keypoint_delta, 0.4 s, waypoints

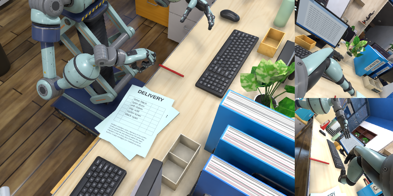R -9 877 763, 52 86 -5, 80 -46 38, 11, tips 18 28 106, 17 65 108, 6 43 74, -10 40 66. L 188 770 910, -21 40 -89, -98 -8 20, 96, tips 15 12 123, 21 -106 124, 4 -106 125, -13 -107 122. Camera 1766, -2 82 57, 100 2 0

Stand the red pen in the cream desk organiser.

R556524580491493447489507473t500501500i500500500m500500501r500500500 L500500500
